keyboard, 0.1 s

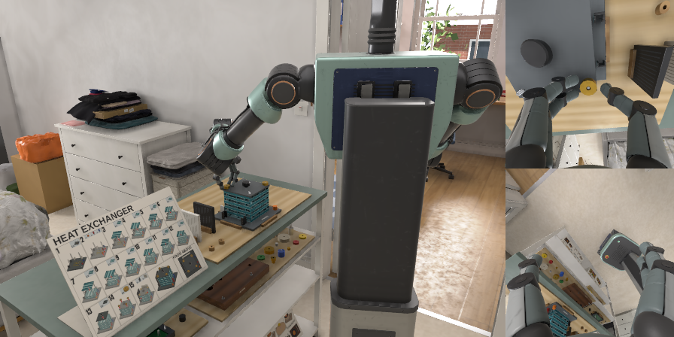R 559 533 1524, 0 100 -1, 43 -1 -90, 126, tips 0 -80 143, 12 78 144, -12 79 144. L -124 598 1505, 0 100 0, -70 0 -71, 31, tips 0 25 146, 12 -24 147, -12 -24 146. Base. Camera 759, -1 33 94, 100 3 0

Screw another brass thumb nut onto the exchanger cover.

L> q12
